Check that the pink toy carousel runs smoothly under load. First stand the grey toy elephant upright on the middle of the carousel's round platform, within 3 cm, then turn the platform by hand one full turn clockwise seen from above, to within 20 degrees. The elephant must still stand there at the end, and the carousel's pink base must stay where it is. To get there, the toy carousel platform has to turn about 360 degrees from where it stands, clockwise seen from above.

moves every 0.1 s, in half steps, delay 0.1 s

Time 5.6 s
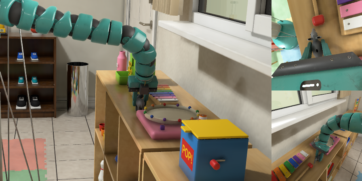C514 R511624686491591541598500520031e466545648

R500428498
R502410496
R509414489500504500500
R516430480500510500500
R523450474502520500500
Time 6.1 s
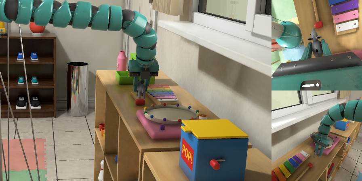C514 R512605684493591541598500518031e466530643

R524466468502530500500
R526480467500534500500
R528486465500536500500
R528492463500536500500e497486473
R529496461500536500500
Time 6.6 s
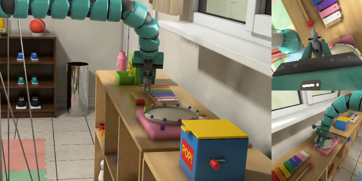C514 R520598674504591542599501490031e465524635

R529498461500536500500
R529498461498536498500
R529498459498536498500
R529496459498536500500
R529498461498536500500e501496490
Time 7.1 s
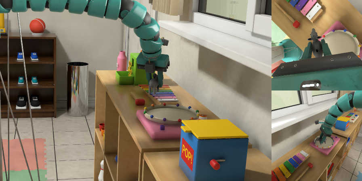C514 R528598663518590539590500457031e465518631

R528500463500536500500e499510488
R529500461500536498500
R527502461500536500500
R525508461498536500500
R526510463498536500500
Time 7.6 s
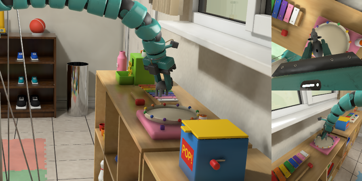C514 R536598652529590531571501430031e466517629

R522522468498536500500
R519530474498534500500
R510532485498528500500
R505530493498520498500
R500518500498510498500
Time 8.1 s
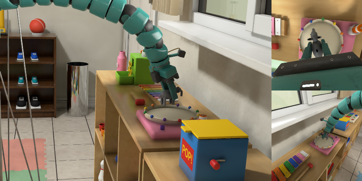C514 R541606645537591521548501412031e469519632

R498506500498504500500
hold
R500496502
hold
hold
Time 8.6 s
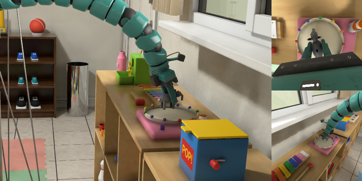C514 R541608645538591519545500411031e469520633

R500512500
R502524498
R502530498
R498530500
R498518500
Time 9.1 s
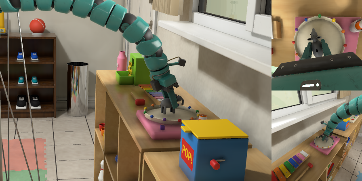C514 R541614644537591519545500411031e469527633

R500506500500500500519
R500500502500500500500
hold
hold
hold
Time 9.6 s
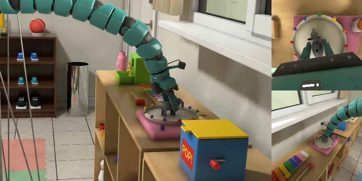C514 R542615644538591519545500411050e469528633

hold
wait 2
R498480502
R498458500500500498500
R506430487501504494500
R511426471505508489460e487444470
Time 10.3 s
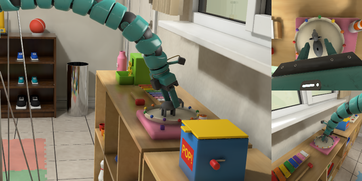C514 R542607643540590519544500410050e469519632

R522454446508512485460e484490450
R524504428508514483460
R523550442508514481500
R516578470508514479462
R508574485506510485500
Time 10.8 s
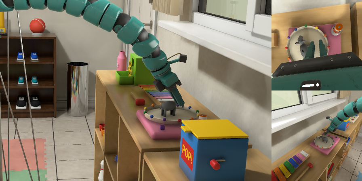C514 R547610630555581520533500406010e464529621

R506554485501506490500
R505536489
R502524496
R498514500
hold
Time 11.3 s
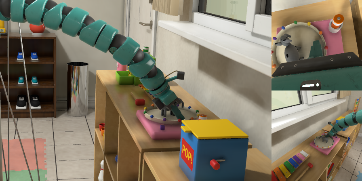C514 R549619627559579519531500405000e463540620

hold
hold
R484506500500500504500
R466506498499500508500
R443506504497500512500
R428506514496500514500
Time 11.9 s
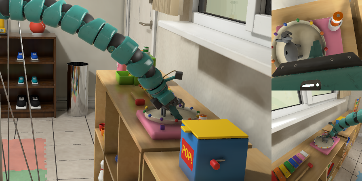C514 R544619626557580518531500405000e462534618

R426506530496500514500
R430506544496498514500
R443506560497498510500
R456506567499500506500
R473506577502500502500
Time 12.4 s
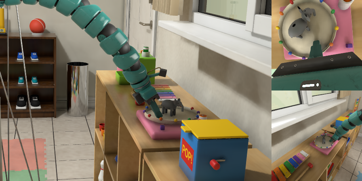C514 R527619636549586515531499405000e456524628

R489506581
R507506581503498494500
R523504577503500490500
R538504569505500489500
R548504558505500489500
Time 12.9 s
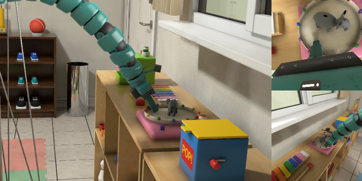C514 R529619655553583517530499405000e457526641

R542506539503500490500
R532506524503498494500
R515506514502498498500
hold
hold
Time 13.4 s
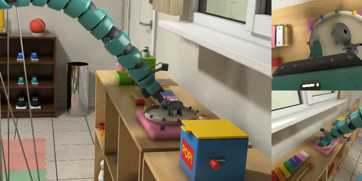C514 R538619661559578519530500405000e461529643

R499484508500498502500
R499460508500494502500
R506426503500490500500e486456482
R507410493500486500500e486452468
R514414465500486500500e496456451
